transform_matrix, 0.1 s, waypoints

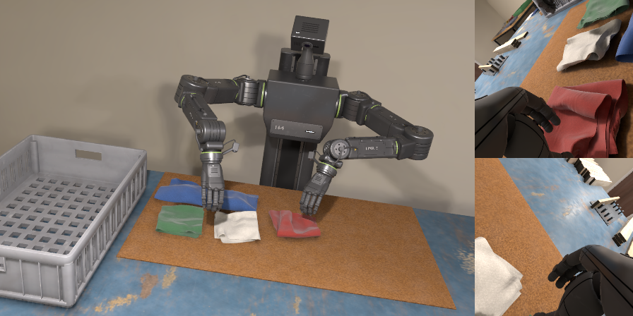R 659 -225 113, -13 -5 -99, 93 34 -14, 40, tips 13 13 105, 18 66 105, 3 66 105, -11 66 102, -23 68 92. L 519 56 62, 0 0 -100, -86 51 0, 34, tips 12 -16 104, 18 -63 106, 3 -63 106, -11 -63 102, -23 -65 92. Base. Camera 1856 -92 807, -91 -6 -41, -11 99 10
right matrix: -0.342 0.930 -0.133 0.659 0.940 0.339 -0.049 -0.225 -0.001 -0.141 -0.990 0.113; gripper: 0.040; thumb: 0.013 0.013 0.105; index: 0.018 0.066 0.105; middle: 0.003 0.066 0.105; ring: -0.011 0.066 0.102; little: -0.023 0.068 0.092
left matrix: -0.508 -0.861 0.001 0.519 -0.861 0.508 -0.003 0.056 0.002 -0.003 -1.000 0.062; gripper: 0.034; thumb: 0.012 -0.016 0.104; index: 0.018 -0.063 0.106; middle: 0.003 -0.063 0.106; ring: -0.011 -0.063 0.102; little: -0.023 -0.065 0.092
base: 0.000 0.000 0.000

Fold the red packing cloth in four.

right matrix: -0.342 0.930 -0.133 0.659 0.940 0.338 -0.050 -0.224 -0.002 -0.142 -0.990 0.113; thumb: 0.013 0.013 0.104; index: 0.017 0.065 0.106; little: -0.023 0.067 0.092
left matrix: -0.500 -0.866 0.002 0.519 -0.866 0.500 -0.003 0.056 0.002 -0.003 -1.000 0.032; thumb: 0.013 -0.016 0.104; index: 0.018 -0.062 0.105; middle: 0.003 -0.062 0.105; ring: -0.011 -0.064 0.102
